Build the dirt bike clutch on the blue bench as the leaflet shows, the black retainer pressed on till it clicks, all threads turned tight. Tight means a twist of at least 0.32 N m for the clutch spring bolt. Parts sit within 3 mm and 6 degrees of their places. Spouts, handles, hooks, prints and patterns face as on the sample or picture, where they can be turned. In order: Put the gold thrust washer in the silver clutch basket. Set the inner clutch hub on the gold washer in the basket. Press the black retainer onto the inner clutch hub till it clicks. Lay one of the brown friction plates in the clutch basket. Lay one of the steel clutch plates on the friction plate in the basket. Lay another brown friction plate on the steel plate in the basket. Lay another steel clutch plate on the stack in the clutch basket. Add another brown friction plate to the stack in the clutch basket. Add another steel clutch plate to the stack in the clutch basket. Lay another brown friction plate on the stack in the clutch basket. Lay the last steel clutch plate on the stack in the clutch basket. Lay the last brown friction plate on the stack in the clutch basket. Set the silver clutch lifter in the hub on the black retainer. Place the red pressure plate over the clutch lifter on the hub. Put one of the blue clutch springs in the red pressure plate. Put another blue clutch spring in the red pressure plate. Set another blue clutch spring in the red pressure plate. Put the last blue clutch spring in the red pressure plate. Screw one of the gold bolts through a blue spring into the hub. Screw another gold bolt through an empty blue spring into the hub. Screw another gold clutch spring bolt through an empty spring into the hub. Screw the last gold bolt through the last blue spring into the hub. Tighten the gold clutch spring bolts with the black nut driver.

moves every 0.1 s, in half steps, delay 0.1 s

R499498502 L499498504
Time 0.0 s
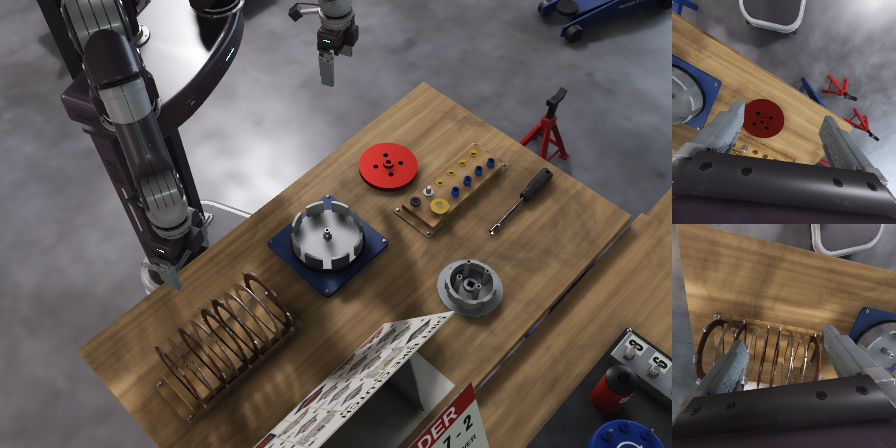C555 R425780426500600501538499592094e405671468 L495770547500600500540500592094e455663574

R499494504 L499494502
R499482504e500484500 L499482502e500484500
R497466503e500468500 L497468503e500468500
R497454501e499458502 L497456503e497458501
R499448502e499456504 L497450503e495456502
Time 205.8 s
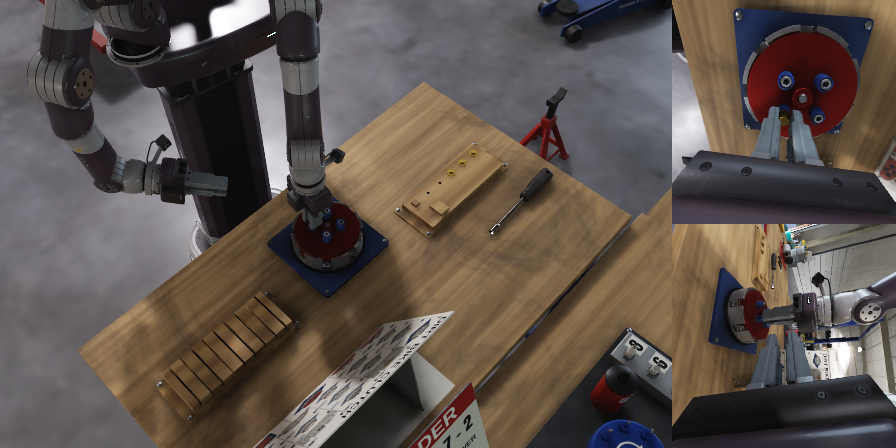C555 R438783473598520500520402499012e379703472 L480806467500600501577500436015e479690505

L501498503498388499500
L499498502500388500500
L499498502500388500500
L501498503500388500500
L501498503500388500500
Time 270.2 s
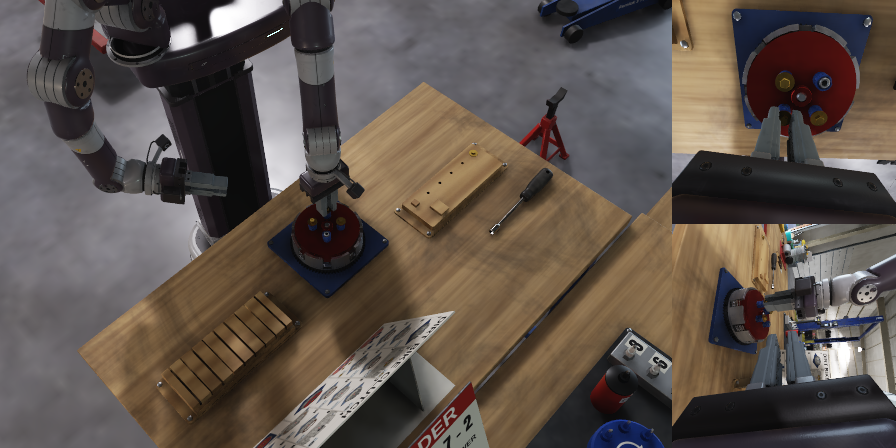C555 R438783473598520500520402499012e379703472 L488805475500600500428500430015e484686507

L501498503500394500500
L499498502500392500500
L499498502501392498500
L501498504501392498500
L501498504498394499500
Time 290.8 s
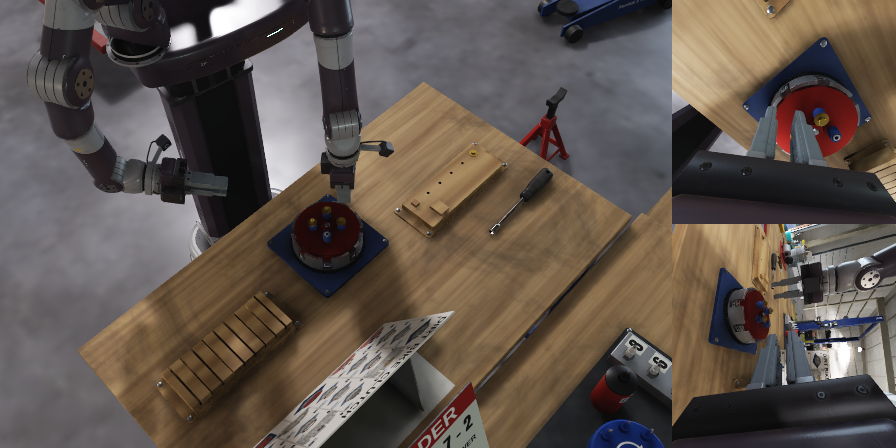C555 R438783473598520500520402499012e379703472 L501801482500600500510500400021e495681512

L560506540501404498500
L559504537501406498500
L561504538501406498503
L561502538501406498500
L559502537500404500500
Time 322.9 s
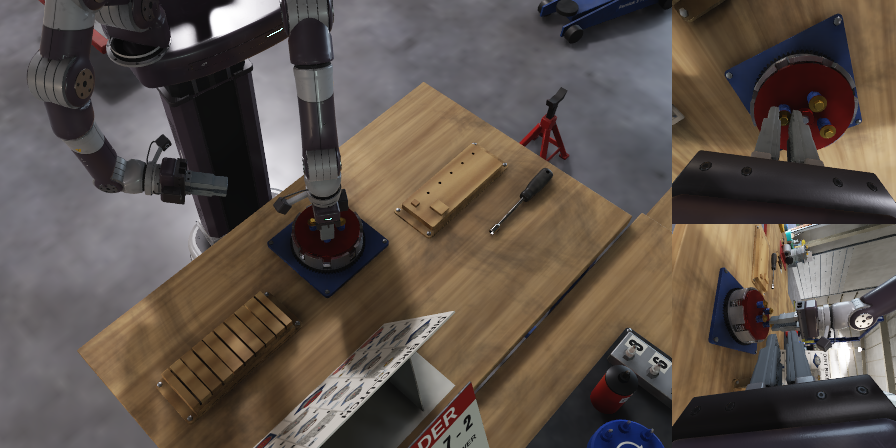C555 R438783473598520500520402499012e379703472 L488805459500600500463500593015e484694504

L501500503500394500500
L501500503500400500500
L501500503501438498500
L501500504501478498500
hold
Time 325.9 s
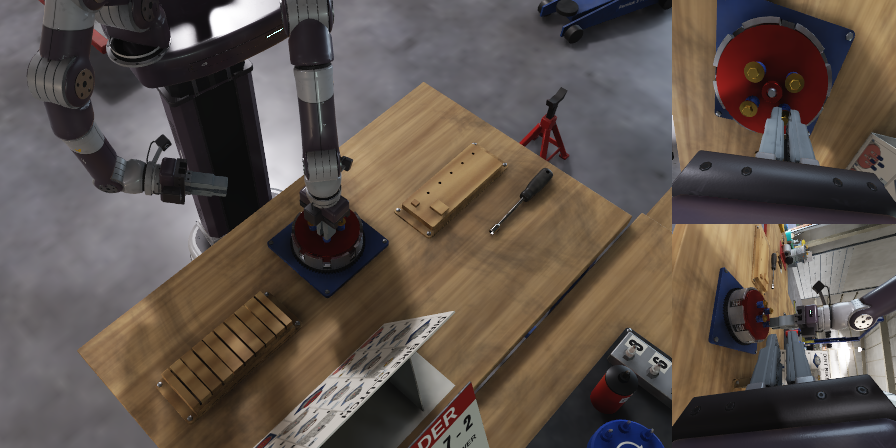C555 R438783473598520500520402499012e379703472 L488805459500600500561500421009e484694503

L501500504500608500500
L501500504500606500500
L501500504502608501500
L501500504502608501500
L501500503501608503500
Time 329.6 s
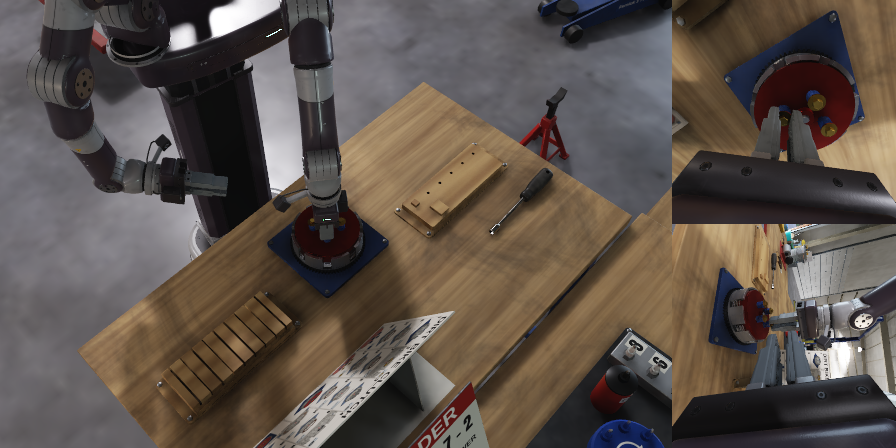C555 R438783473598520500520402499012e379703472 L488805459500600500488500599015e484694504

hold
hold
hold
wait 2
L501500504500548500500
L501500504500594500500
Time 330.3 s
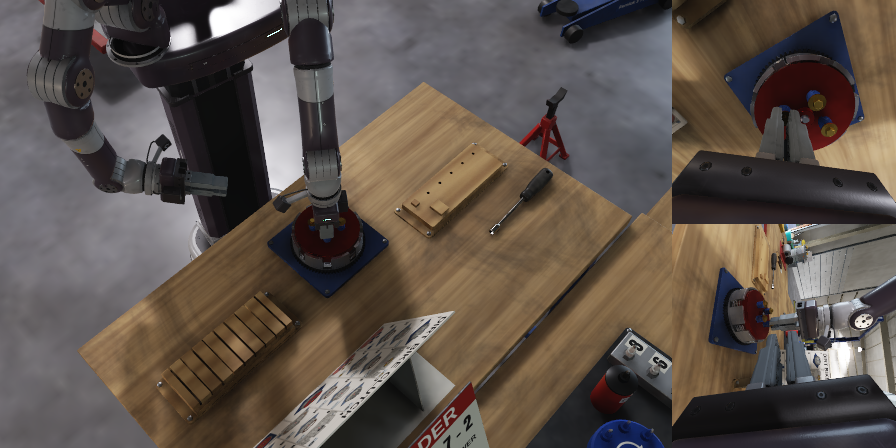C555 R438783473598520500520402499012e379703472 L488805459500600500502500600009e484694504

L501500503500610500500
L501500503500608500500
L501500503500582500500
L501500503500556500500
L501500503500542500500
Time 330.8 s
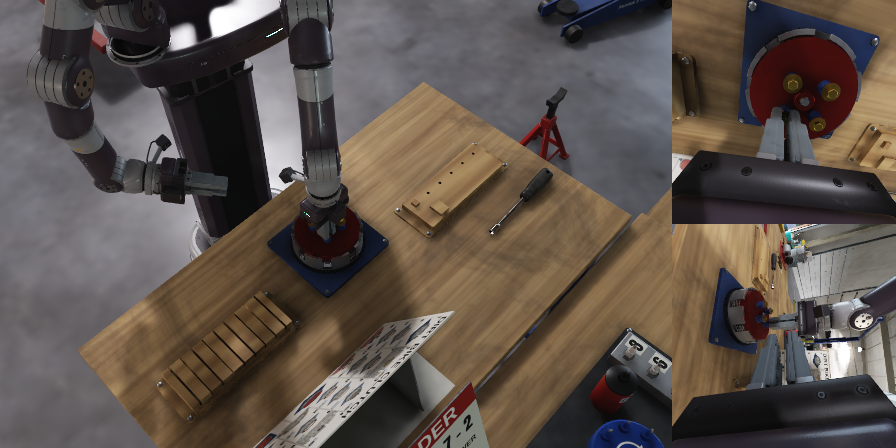C555 R438783473598520500520402499012e379703472 L488805459500600500574500568009e484694504

L501500503502538501500
L501500503502538501500
L501500503499544502500
L501500503499570502500
L501500503500596500500
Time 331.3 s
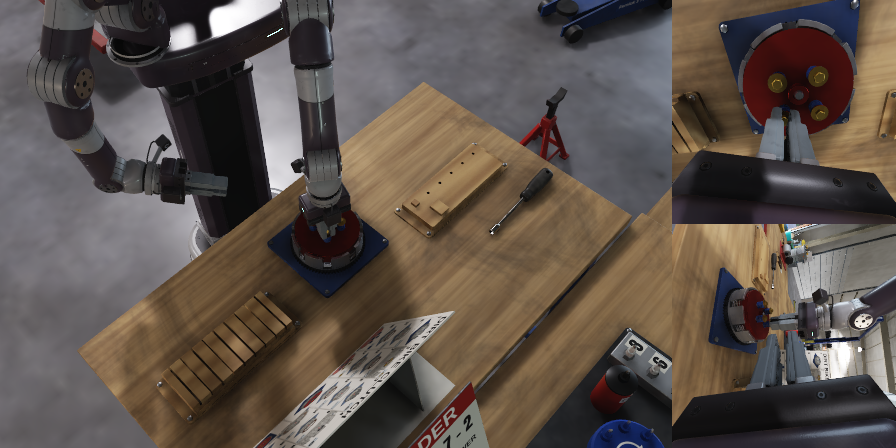C555 R438783473598520500520402499012e379703472 L488805459500600500596500529009e484694504

L501500503500610500500
L499500502500614500500
L499500502500614500500
L499500502499614502500
L499502502499614502500
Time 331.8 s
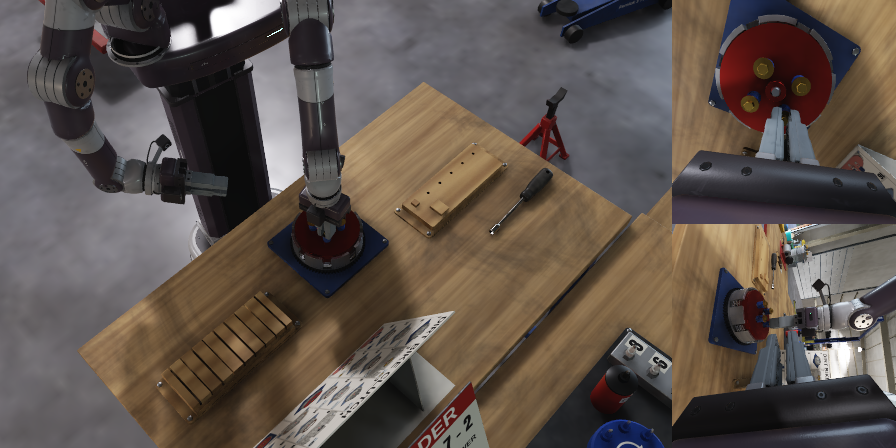C555 R438783473598521500521402499012e379703472 L488805459500600500574500433009e484694504

L499502502500614500500
L499502504500614500500
L499502504502608501500
L499502504502586501500
L499502504500562500500
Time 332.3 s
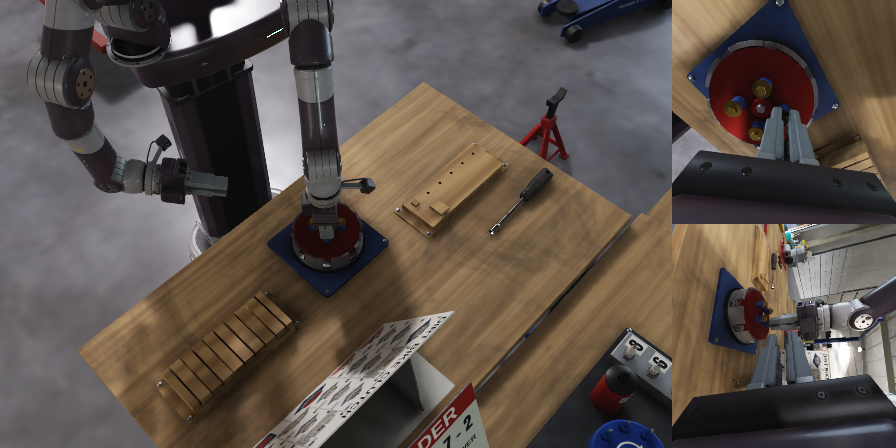C555 R438783473598521500521402499012e379703472 L488806459500600500487500401009e484695503

L499502504499550502500
L499502504499548502500
L499502504500548500500
L499500504500548500500
L499500504500548500500
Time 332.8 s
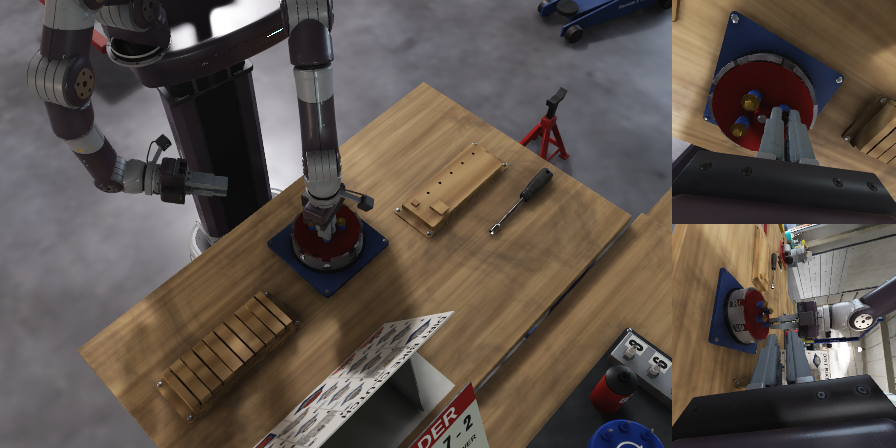C555 R438783473598520500520402499012e379703472 L488806459501600500445500416009e483694503

L501500504502548501500
L501500504502548501500
L501502504500548500500
L501502504499548502500
L501500504499544502500
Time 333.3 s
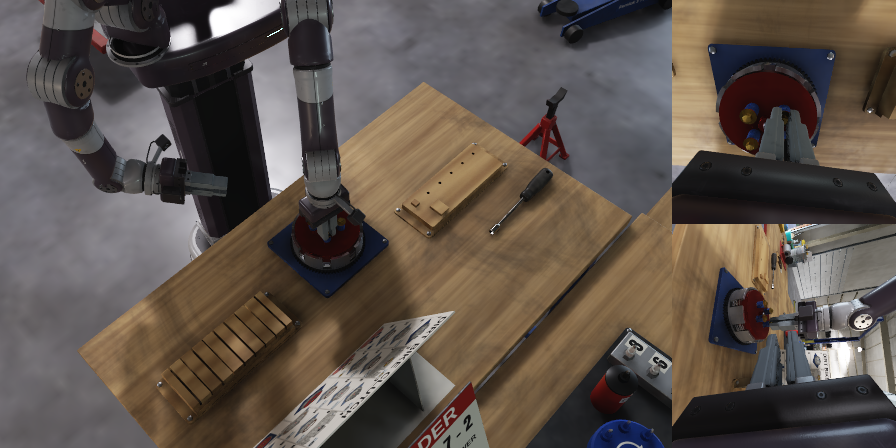C555 R438783473598520500520402499012e379703472 L488806459500600500415500447009e484695503

L501500504500528500500
hold
hold
L501500504500502500510
L501500504500502500506
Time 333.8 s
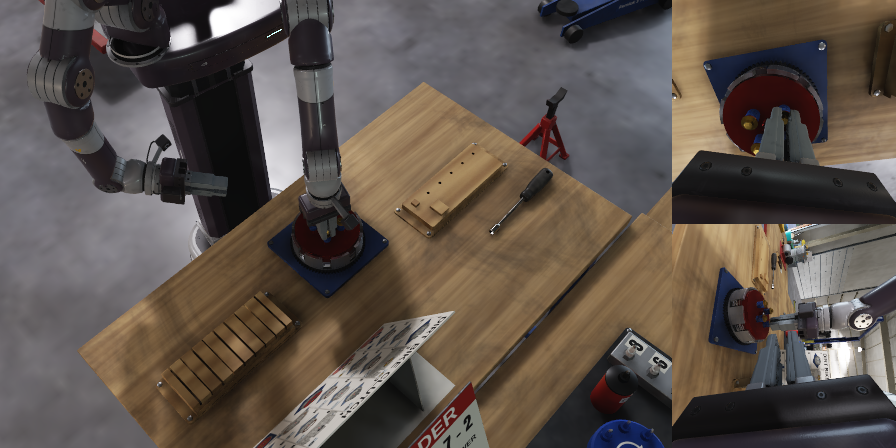C555 R438783473598520500520402499012e379703472 L488806459500600500409500458018e484694504

hold
hold
hold
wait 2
L501500504500462500500
L501500504500422500500
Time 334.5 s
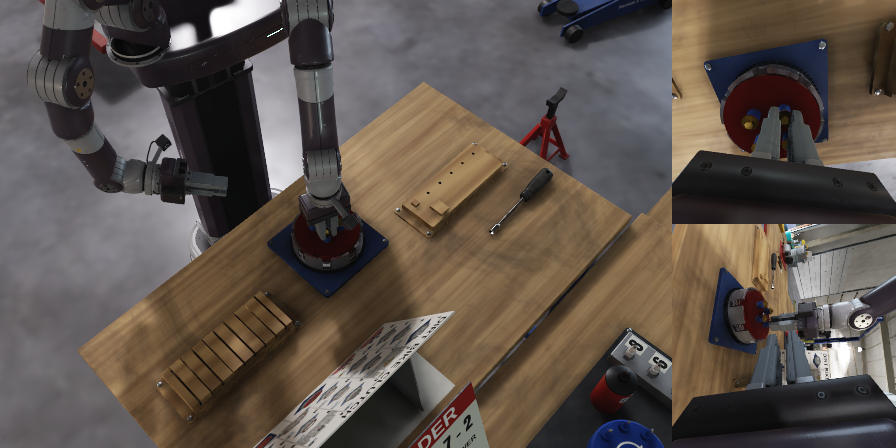C555 R438783473598520500520402499012e379703472 L488806459500600500411500455015e484694504

L501500503500408500500
L502500501500406500500
L502500501501406498500
L501500503501412498500
L501500503500444500500
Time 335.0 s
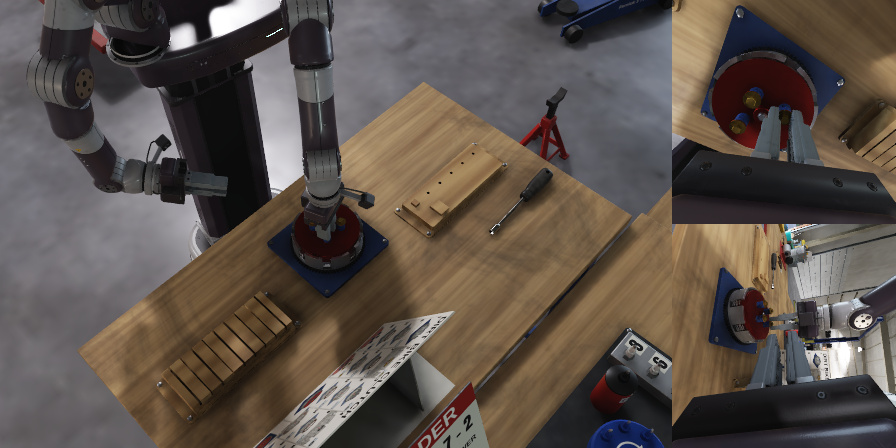C555 R438783473598520500520402499012e379703472 L488806459500600501474501403015e484695503

hold
hold
L502500501498500499485
hold
hold
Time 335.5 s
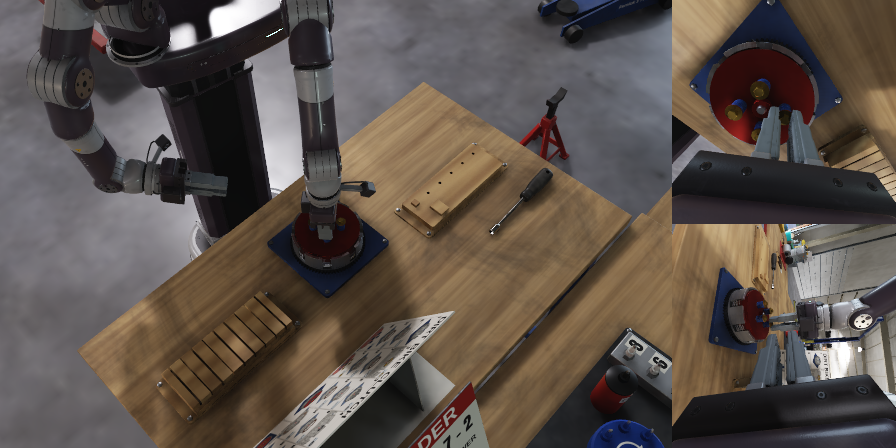C555 R438783473598520500520402499012e379703472 L488806459500600500491500400010e484694503

hold
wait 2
L501500503500520500500
L501500503500540500500
L501500503500548500500
L501500503500548500500
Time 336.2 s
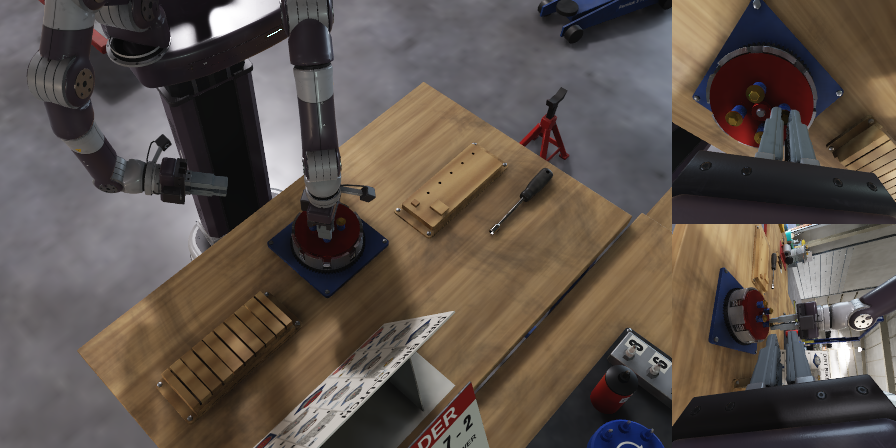C555 R438783473598520500520402499012e379703472 L488806459500600500469500405010e484695503

L501500503500548500500
L501500503500546500500
L501500503500548500500
L501500503500548500500
L501500503500548500500
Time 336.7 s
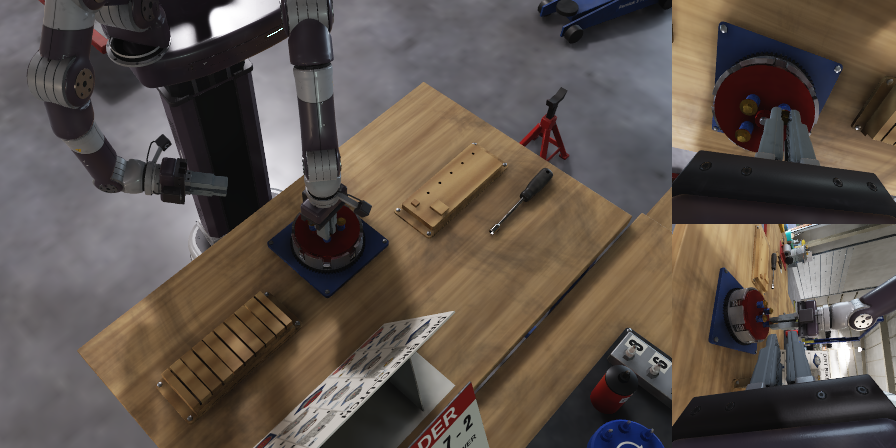C555 R438783473598520500520402499012e379703472 L488806459500600500432500427010e484695503

L501500503500548500500
L501500503500548500500
L501500503500544500500
L501500503500528500500
hold
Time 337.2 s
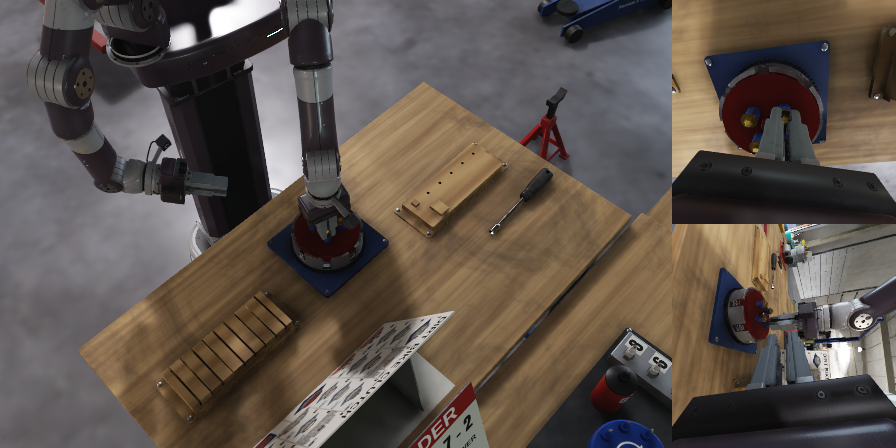C555 R438783473598520500520402499012e379703472 L488806459500600500410500457010e483694503

hold
L501500503500502500510
L501500503500502500505
hold
hold
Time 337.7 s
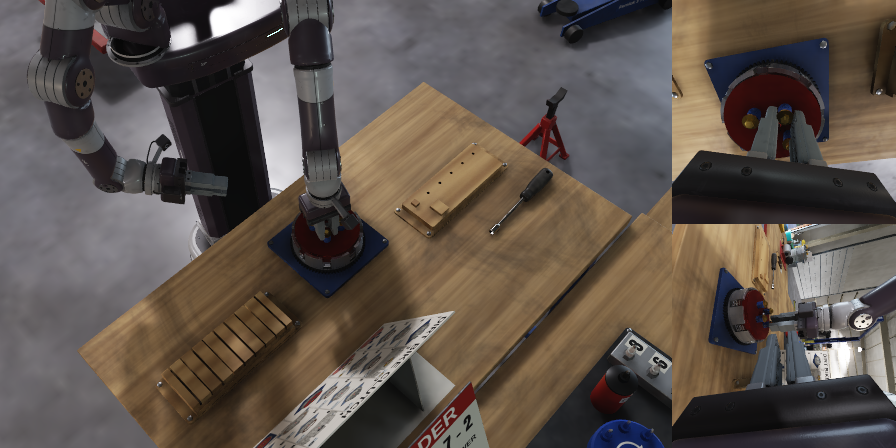C555 R438783473598520500520402499012e379703472 L488806459500600500409501458015e484695503

hold
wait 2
L499500502498462499500
L499500502498422499500
L502500501500408500500
L502500501500408500500
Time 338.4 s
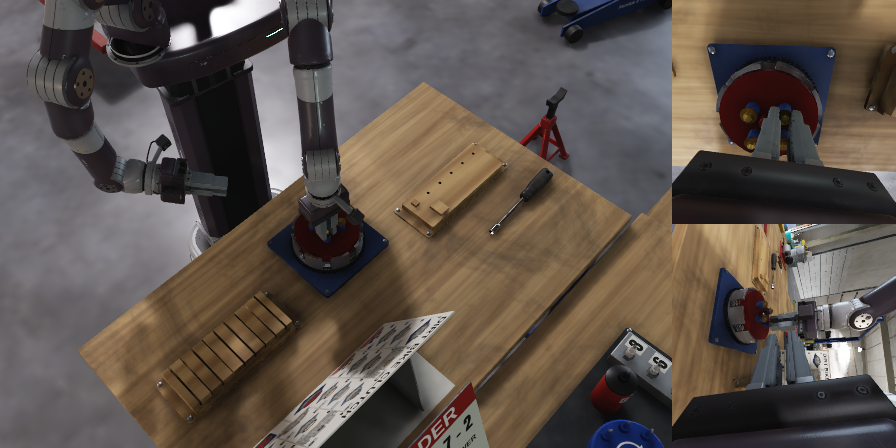C555 R438783473598520500520402499012e379703472 L488806459500600500430500429015e484695503

L502500501498406499500
L501500503498412499500
L501500503500444500500
L501500503500480500500
hold
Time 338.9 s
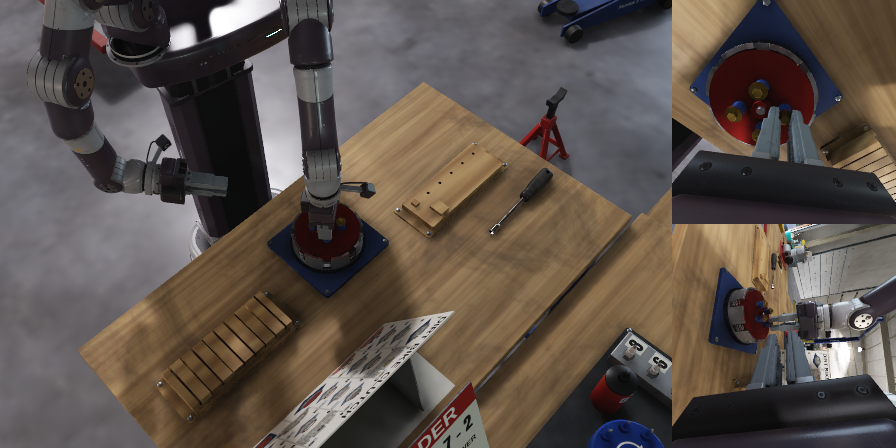C555 R438783473598520500520402499012e379703472 L488806459500600500490500400015e484694503

L503500503500500500485
hold
hold
L501500503
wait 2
L501500503500520500500
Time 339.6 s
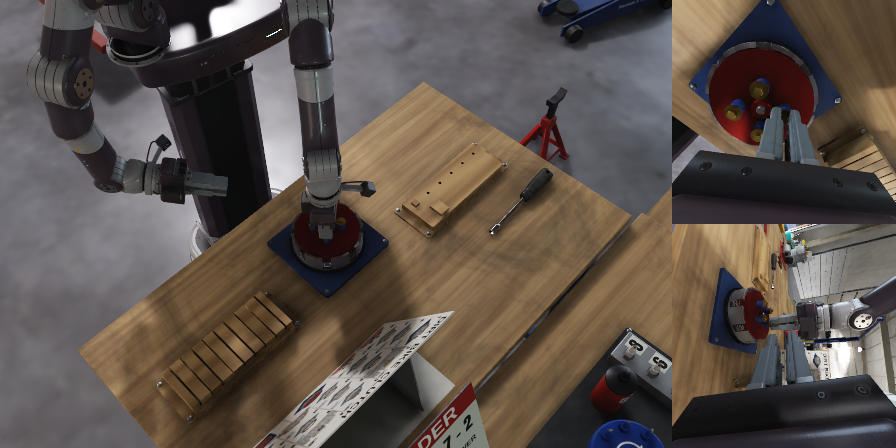C555 R438783473598520500520402499012e379703472 L488806459500600500491500400010e484695503

L501500503500540500500
L501500503500546500500
L501500503500548500500
L501500503500548500500
L501500503500548500500
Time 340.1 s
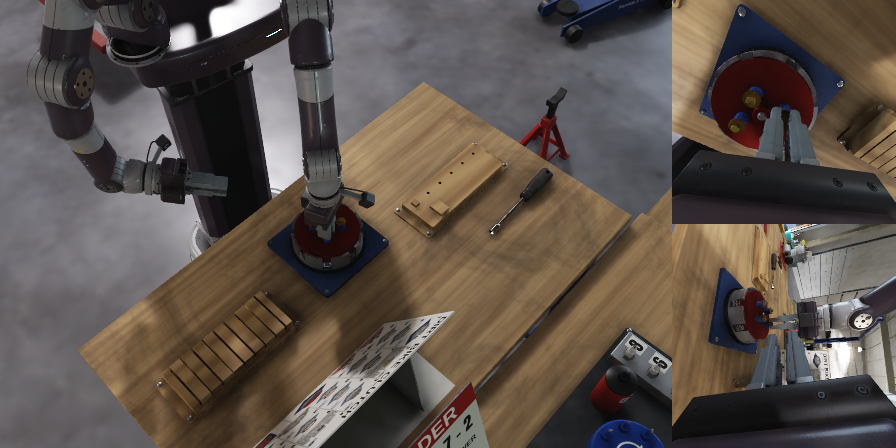C555 R438783473598520500520402499012e379703472 L488806459500600500453500412010e484695503

L501500503500548500500
L501500503500548500500
L501500503500548500500
L501500503500548500500
L501500503500548500500
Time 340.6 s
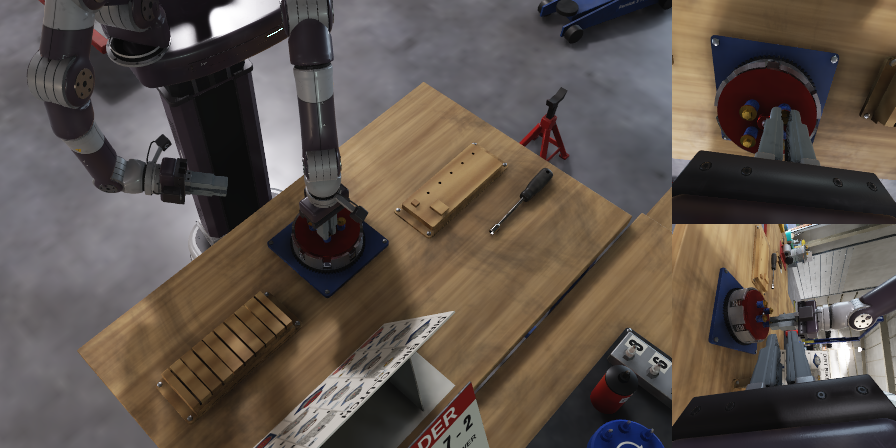C555 R438783473598520500520402499012e379703472 L488806459500600500420500440010e484695503

L501500503500546500500
L501500503500528500500
hold
hold
L501500503500502500510
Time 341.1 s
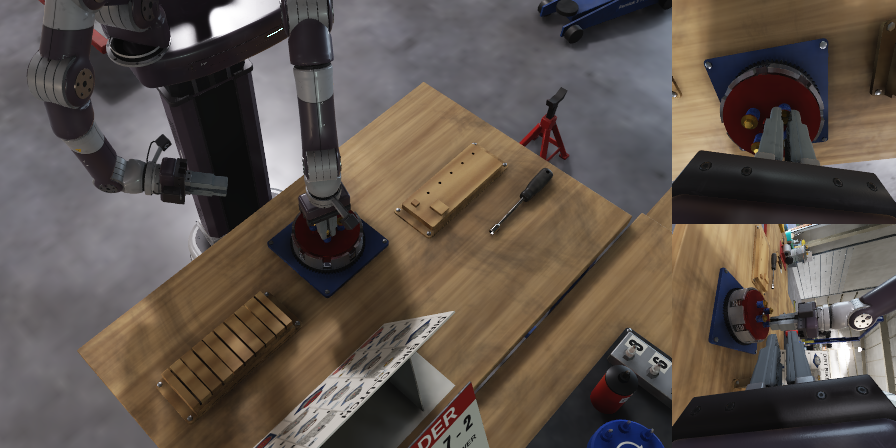C555 R438783473598520500520402499012e379703472 L488806459500600500409500458010e484694503

L501500503500502500505
hold
L499500502
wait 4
L499498502
L499498502500494500500
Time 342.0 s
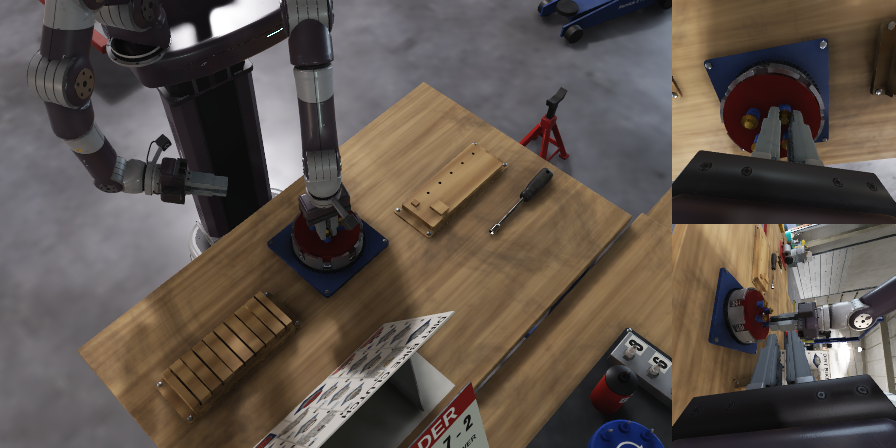C555 R438783473598520500520402499012e379703472 L488806459500600500409500458015e484695503

L499498502500456500500
L502498501498414499500
L502498501498396499500
L501498503500394500500
L501498504500392500500
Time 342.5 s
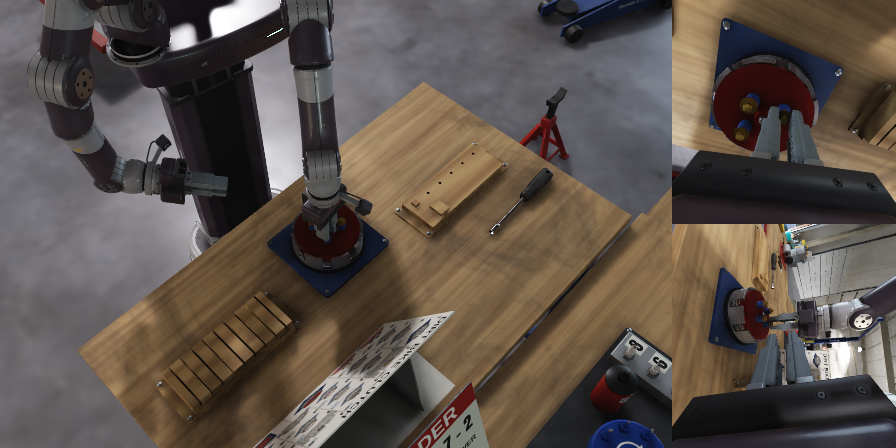C555 R438783473598520500520402499012e379703472 L488806459500600500460500408015e484695503

L501498503501392498500
L499498502501392498500
L499498502498394499500
L501498503498392499500
L501498503500392500500
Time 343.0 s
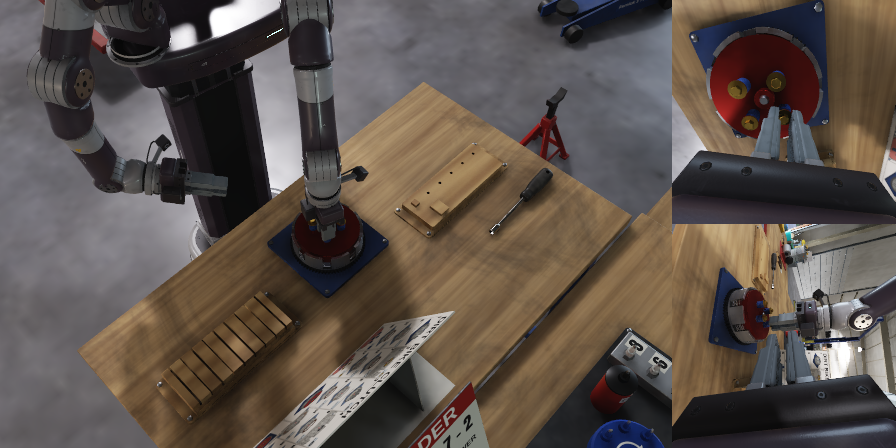C555 R438783473598520500520402499012e379703472 L488806459500600500557500418015e484694504

L501498504500392500500
L501498503500392500500
L499498502500394500500
L499498502500394500500
L501498503500394500500
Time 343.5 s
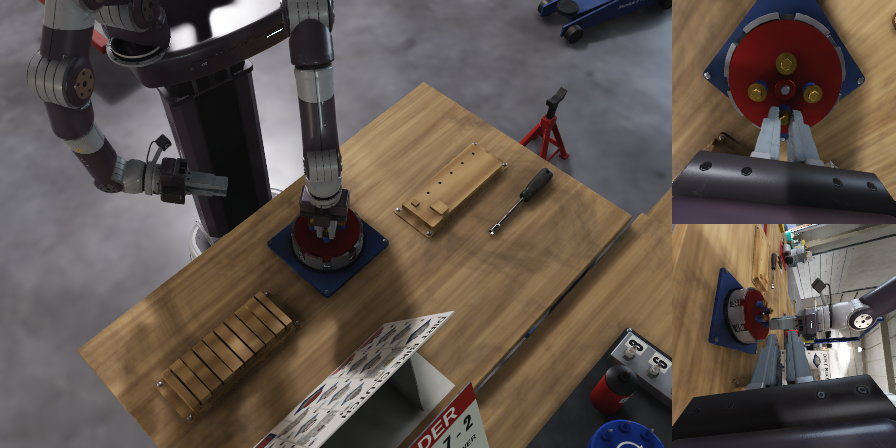C555 R438783473598520500520402499012e379703472 L488806459500600500600500504015e484695503

L501498503501392498500
L501498504501392498500
L499498504498392499500
L499498502498392499500
L501498503500392500500
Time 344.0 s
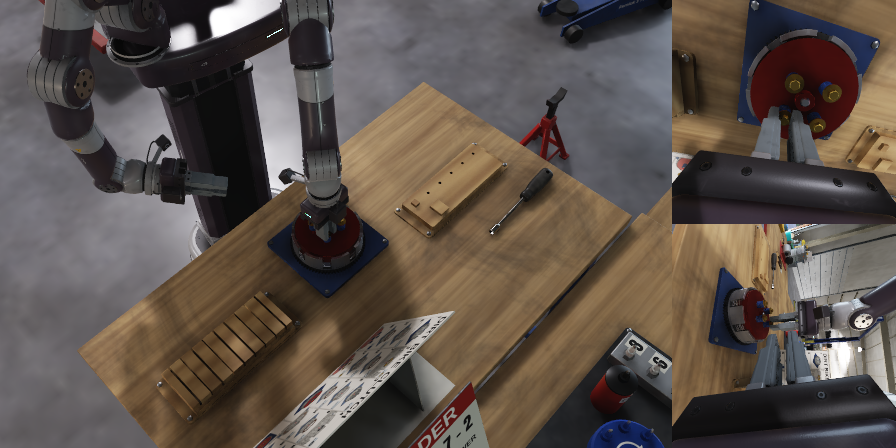C555 R438783473598520500520402499012e379703472 L488805459500600500549500587015e484694504

L501498503500394500500
L501498503498394499500
L501498503498392499500
L501498504500392500500
L501498504500392500500
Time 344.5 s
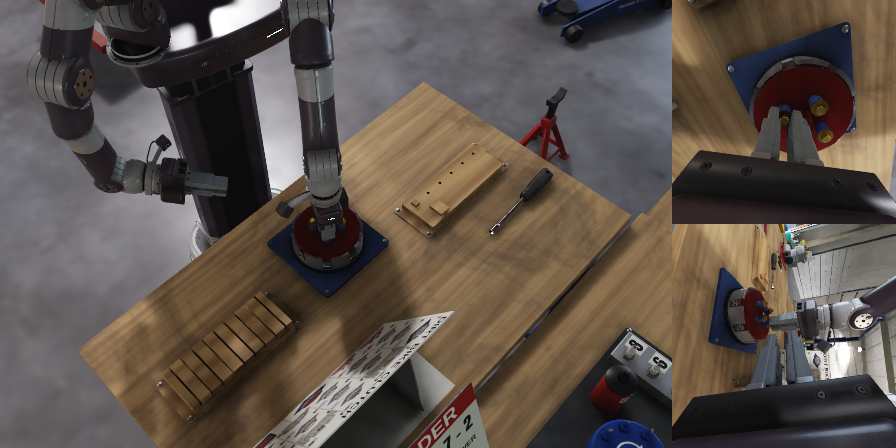C555 R438783473598520500520402499012e379703472 L488805459500600500453500588015e484694504

L499498502501392498500
L499498502501394498500
L501500503498400499500
L501498503498436499500
hold
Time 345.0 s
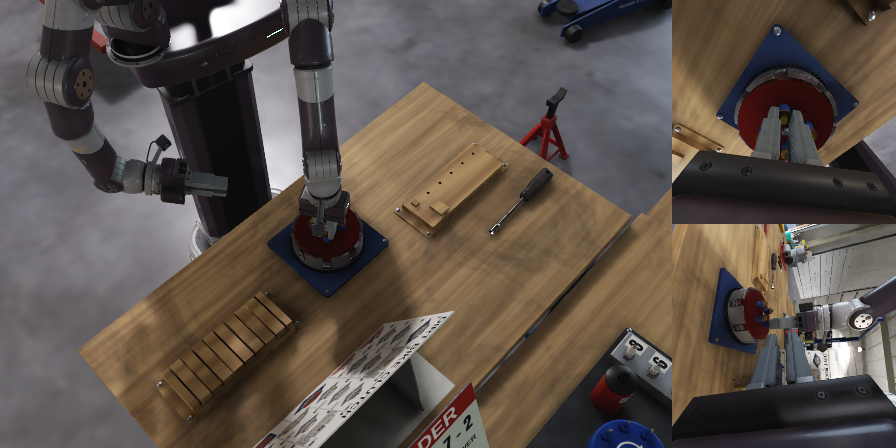C555 R438783473598520500520402499012e379703472 L488806459500600500402500520015e484694504

hold
L501500503500500500485
hold
hold
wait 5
L501498503500546500500
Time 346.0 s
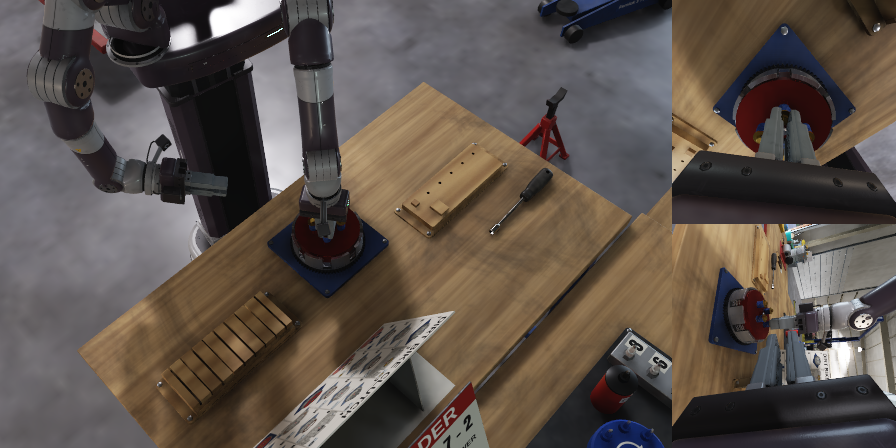C555 R438783473598520500520402499012e379703472 L488806459500600500402500519010e484694504

L501498503500594500500
L501498503499610502500
L501498503499610502500
L501498503500612500500
L501498503500612500500
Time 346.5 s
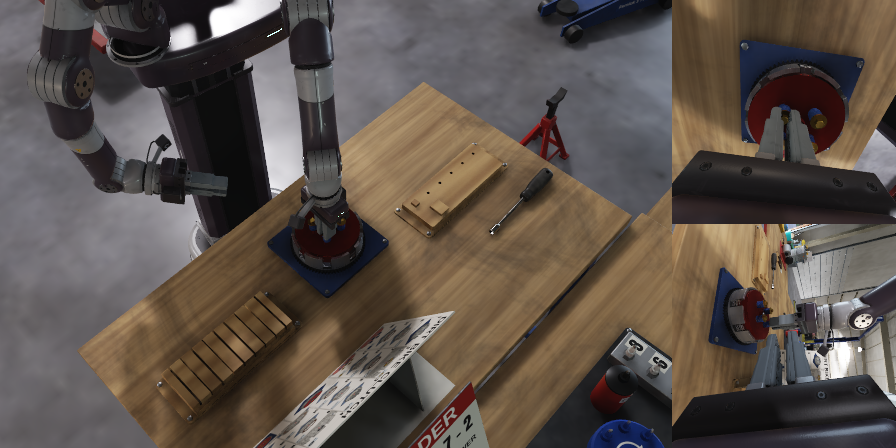C555 R438783473598520500520402499012e379703472 L488806459500600500450500586010e484694504

L501498503500612500500
L501498503500610500500
L501500503500612500500
L501500503502612501500
L501500503502612501500
